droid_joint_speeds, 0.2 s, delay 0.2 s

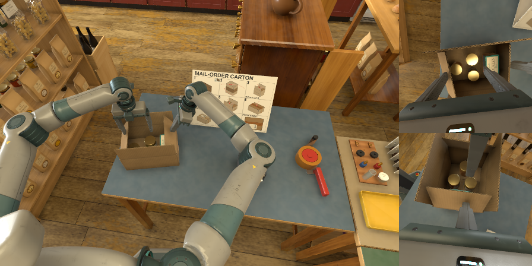R joints 76 37 -70 84 98 -83 -52, 680 -152 160, -4 45 -89, 99 11 0, 0. L joints 89 13 -84 80 87 -96 -106, 662 7 180, 0 1 -100, 11 -99 -1, 111. Torso joints 752. Base. Camera 59 -291 1029, 57 1 -82, 0 -100 -2

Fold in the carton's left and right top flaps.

[-0.06, -0.05, -0.02, 0.00, -0.06, 0.06, 0.03, 1.00, -0.07, -0.13, -0.03, -0.12, -0.07, 0.06, 0.00, 0.14, 0.000, 0.000, 0.000, 0.00]
